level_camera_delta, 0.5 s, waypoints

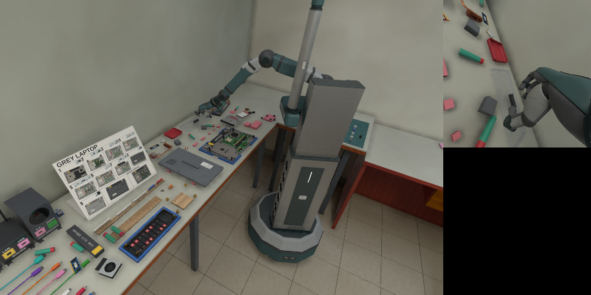R -83 845 1533, -9 96 27, -99 -11 4, 29, tips 16 17 107, 16 77 107, 6 44 74. Base. Camera 1737, 3 58 81, 100 -5 0

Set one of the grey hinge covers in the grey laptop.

R506518498520476490499t500500500i500500500m500500499 B500500499
